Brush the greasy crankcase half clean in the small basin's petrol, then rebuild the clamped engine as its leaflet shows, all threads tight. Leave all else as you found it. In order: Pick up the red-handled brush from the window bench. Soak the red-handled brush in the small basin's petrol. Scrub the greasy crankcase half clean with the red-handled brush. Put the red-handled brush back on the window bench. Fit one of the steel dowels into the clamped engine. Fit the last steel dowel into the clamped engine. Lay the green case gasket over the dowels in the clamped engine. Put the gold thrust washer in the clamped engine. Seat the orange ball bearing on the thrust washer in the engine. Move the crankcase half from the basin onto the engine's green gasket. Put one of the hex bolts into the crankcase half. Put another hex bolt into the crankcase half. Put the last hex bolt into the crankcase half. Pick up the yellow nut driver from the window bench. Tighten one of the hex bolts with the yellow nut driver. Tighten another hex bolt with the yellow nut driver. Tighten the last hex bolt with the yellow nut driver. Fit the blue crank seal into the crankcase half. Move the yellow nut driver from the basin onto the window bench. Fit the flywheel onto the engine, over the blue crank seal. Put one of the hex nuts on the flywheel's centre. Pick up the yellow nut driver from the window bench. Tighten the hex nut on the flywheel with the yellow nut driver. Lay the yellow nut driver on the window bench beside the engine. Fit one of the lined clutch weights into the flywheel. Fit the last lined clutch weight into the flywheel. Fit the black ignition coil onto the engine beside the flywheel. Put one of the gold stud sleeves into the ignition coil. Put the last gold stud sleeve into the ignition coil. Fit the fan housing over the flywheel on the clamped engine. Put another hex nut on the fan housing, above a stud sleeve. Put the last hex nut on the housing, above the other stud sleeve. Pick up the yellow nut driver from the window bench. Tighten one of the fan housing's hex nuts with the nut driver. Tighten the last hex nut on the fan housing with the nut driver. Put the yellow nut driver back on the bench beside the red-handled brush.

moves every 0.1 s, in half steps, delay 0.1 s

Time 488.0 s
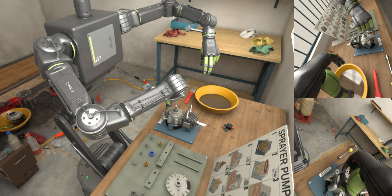C537 R524634418501600508503492600000t517535606i519555608m507545563r490543556l478542551e460598355 L572611463500600499500501600077t515499624i524408625m506407625r490459566l479461560e531558549

hold
hold
R496498498
hold
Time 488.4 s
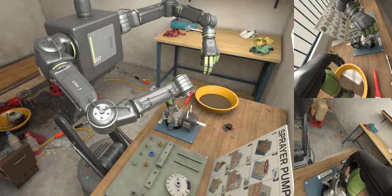C537 R524637421500600508489492599000t517535606i519555608m507545563r490543556l478542551e464599360 L572611463500600499500501600077t515499624i524408625m506407625r490459566l479461560e531558549

R498502500502500502500
R498510502506500505500
R498512502508500505500
hold
